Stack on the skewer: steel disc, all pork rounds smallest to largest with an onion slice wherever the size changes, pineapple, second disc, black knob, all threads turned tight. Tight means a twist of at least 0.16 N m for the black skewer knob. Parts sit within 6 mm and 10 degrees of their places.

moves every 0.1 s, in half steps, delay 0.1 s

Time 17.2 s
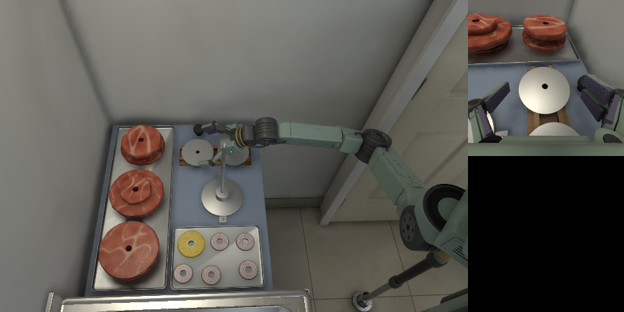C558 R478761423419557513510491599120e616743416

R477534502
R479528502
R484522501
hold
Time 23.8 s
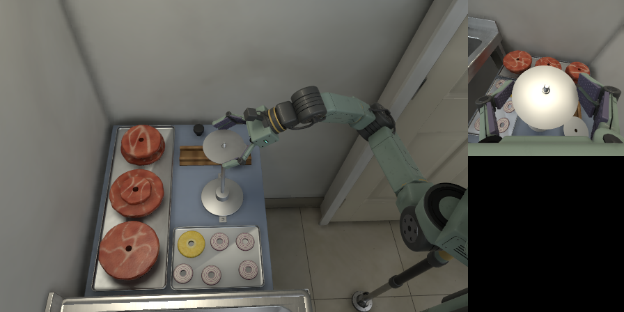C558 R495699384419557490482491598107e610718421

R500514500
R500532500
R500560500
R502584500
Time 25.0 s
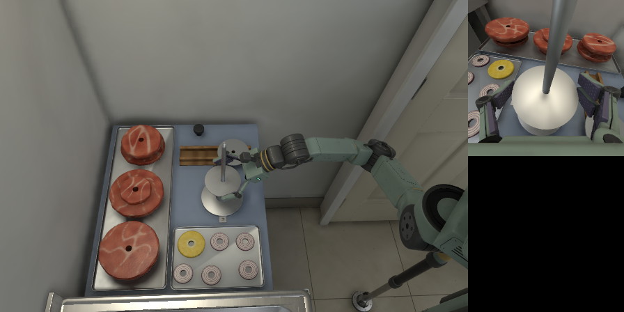C558 R495748384418557490482491598107e624753411

R502560498
R500536498500500500512
R500516500
hold
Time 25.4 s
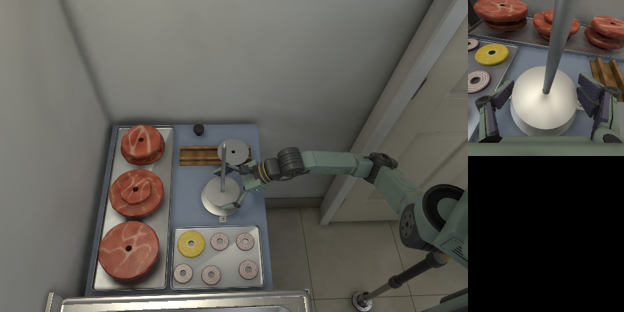C558 R495762384418557490482491598108e628762405

hold
hold
hold
R514496503
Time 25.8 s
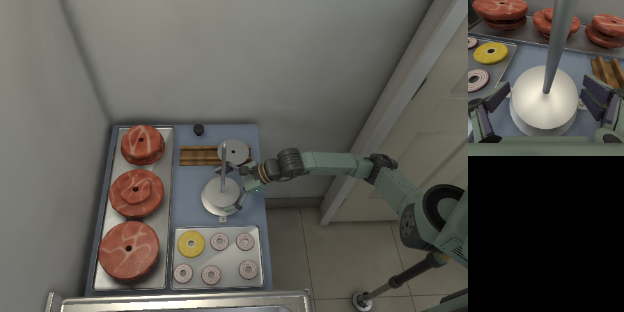C558 R495763384418557490482491598119e628762405

R530490504
R554480507
R573474513498500500500
R561474531487502502500
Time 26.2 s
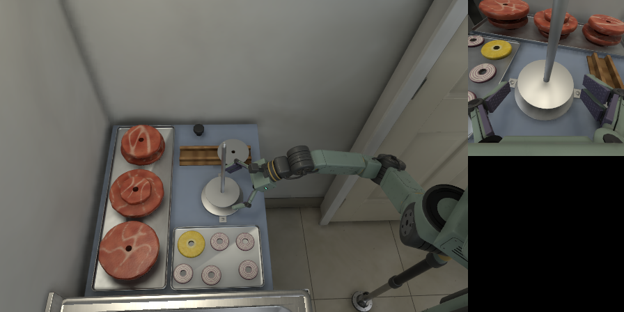C558 R506759385418557490483492598119e638761404

R535476548475502501460
R505484558467502502460
R480492559463504503460
R468494559463504503460
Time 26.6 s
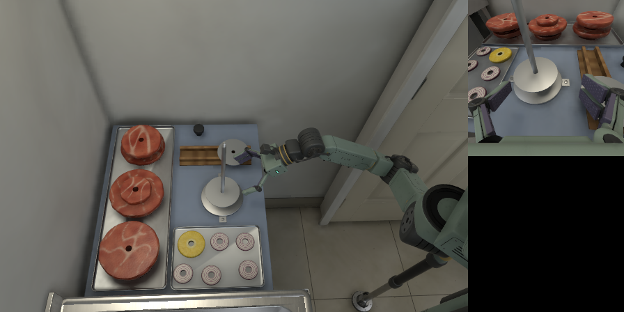C558 R510755395417553481484510598112e643761403

R464492556465506501460
R462490558464508499460
R460488557464510499460
R461488551465510499460
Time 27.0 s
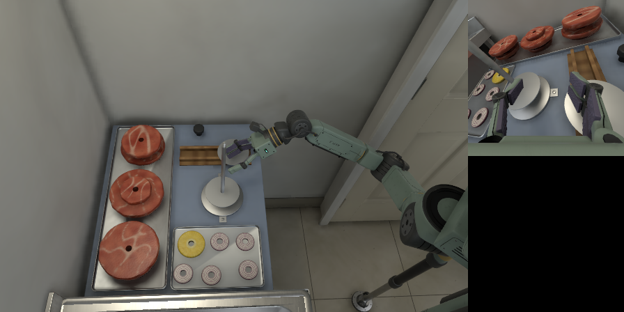C558 R500753410416545470490541591073e633759406

R460490545466512497460
R459494541466514497500
R458498536468516498500
R454502534468516498500
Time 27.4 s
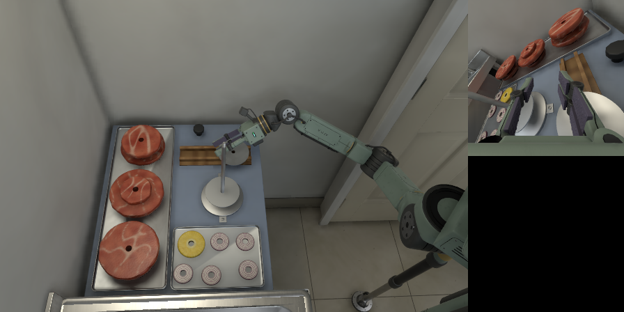C558 R493751418414539467497561579041e627757408

R451504529468516496500
R448506526466518495500
R446508526466518495500
R444508524468518496500
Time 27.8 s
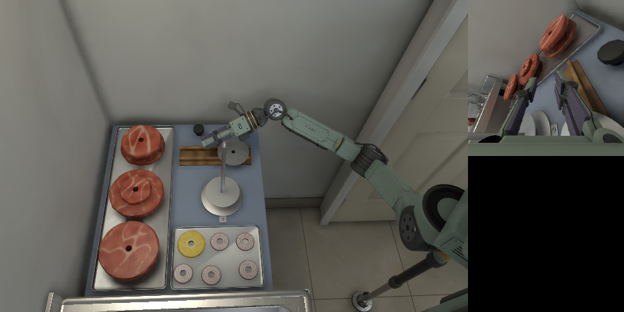C558 R480753425411533468509581558033e615755409

R445504520471520494500
R448502516473522493500
R451498513473524493500
R455496509473526494500
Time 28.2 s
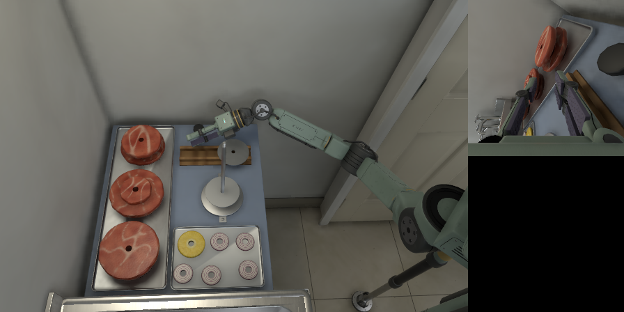C558 R468753429408531475521591536033e606752410

R458494508473526494500
R458494504475526493500
R457498502477526493500
R455506501480522496500
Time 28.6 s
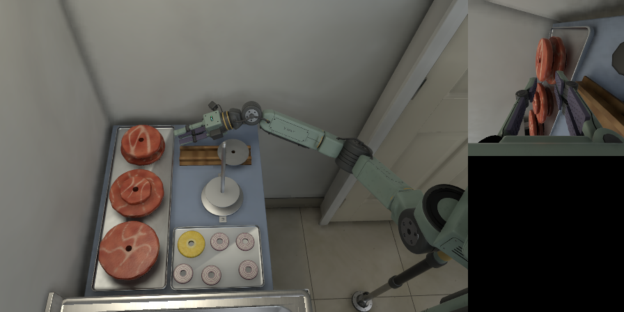C558 R460752430406532485529594516033e603749410

R453514499484518497500
R465514499490510498500
R478512500496504499500
R490508500
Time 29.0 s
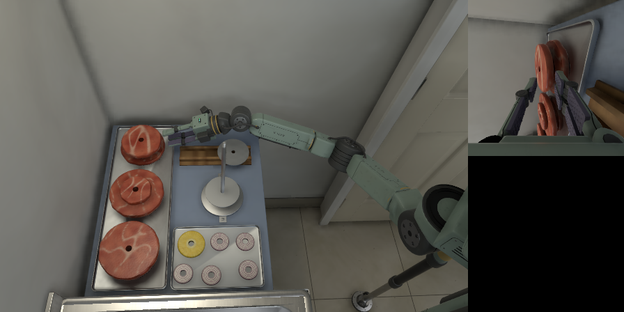C558 R451755430406532492532595502033e595747409

hold
hold
hold
hold
R490506498
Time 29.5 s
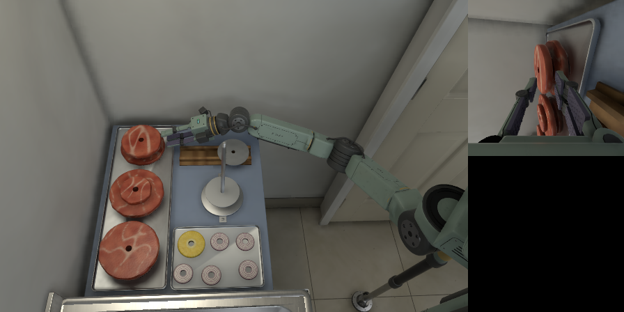C558 R451755430406532492532595503033e595747409

R480512498
R476512497
R476506497
R476504497
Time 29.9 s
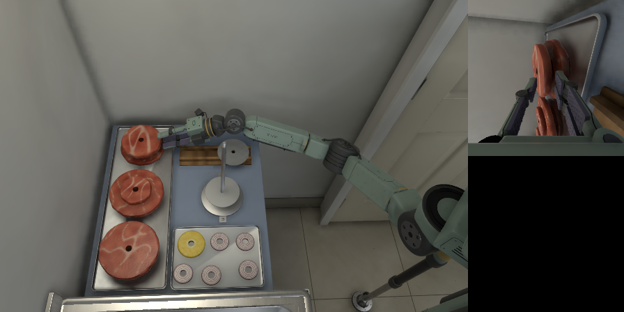C558 R446757429406532492532595503033e590746408

R480504498
R488504500
hold
R500500500
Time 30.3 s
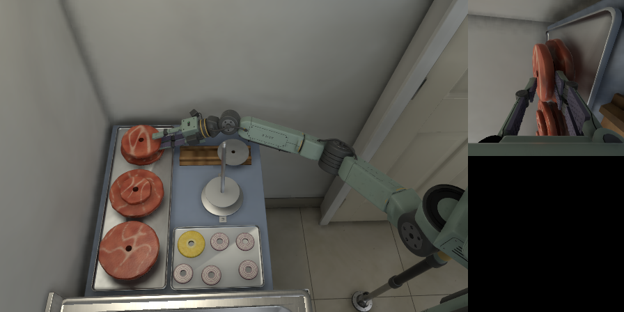C558 R443758429406532492532595503033e587746407

R500500500500500500483
hold
hold
hold
hold
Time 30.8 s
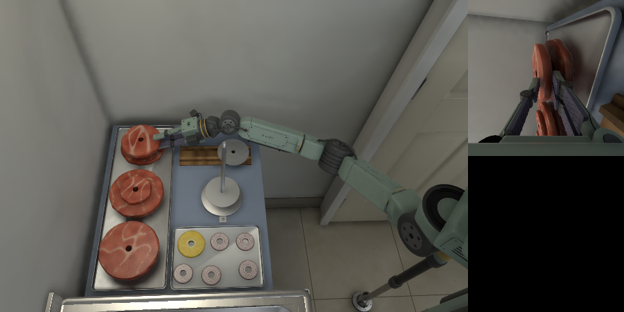C558 R443758429406532492532595503020e587746407

hold
hold
R500502500500500498496
hold
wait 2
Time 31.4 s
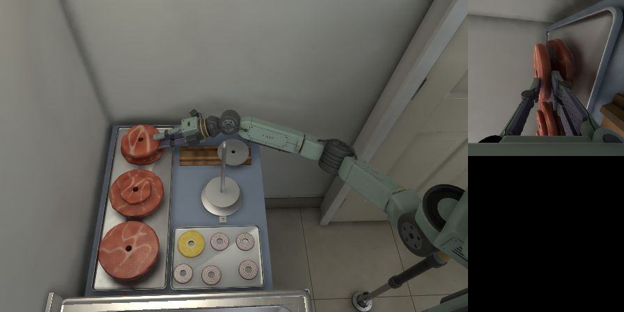C558 R443758429406532492532595503019e587746407

hold
R500494500500500498492
R498484500
R498476502
R498476502
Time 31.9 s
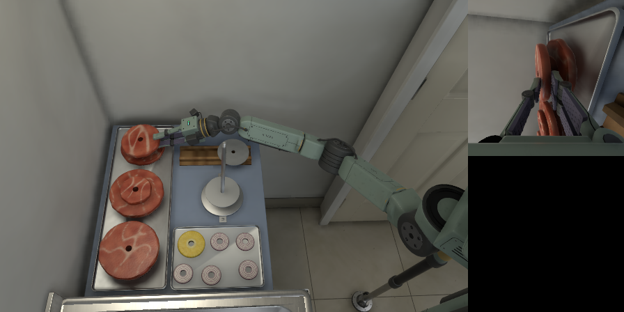C558 R443755429406532492532595503017e586744407

R498474502
R498470500
R498458500500500500507
R502446498502500502500
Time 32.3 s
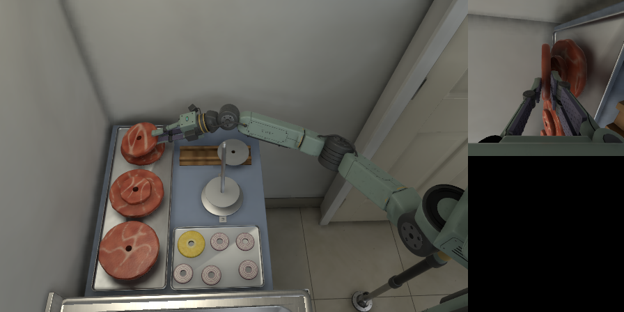C558 R442751429406533492533594503015e586741408

R527446485509502504500
R555460468520502504500e566506526
R578482458527500506500
R588504456531498508500
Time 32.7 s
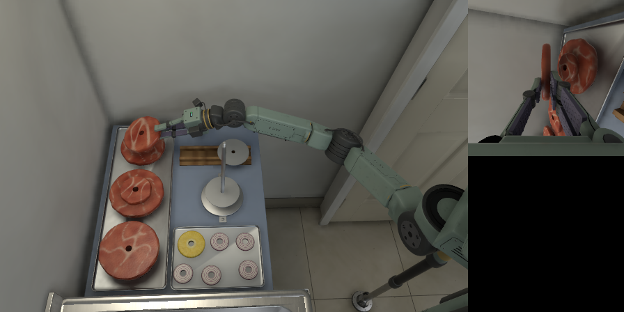C558 R448740426406533497532594510015e593738413

R594516458533494511500
R593516464532492513500
R593510474532488513500e601532494
R591502484532484513500e606504501
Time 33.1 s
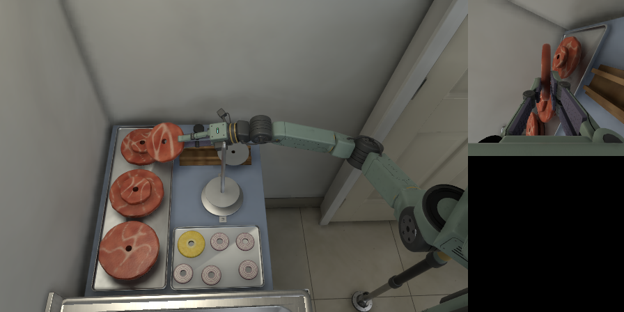C558 R468743417404527502526591533015e614750412

R590494489531482510500e604472509
R594490490531482508500e607446513
R598486487532482504500e608428511
R600482479531484498500e604424502
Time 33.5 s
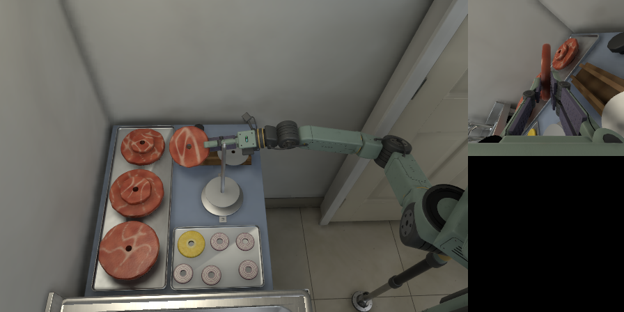C558 R491742413402520494513580559015e644741414

R597482473530486494500e595428493
R598484469528486493500
R598484469524484493500
R598486469518482489500
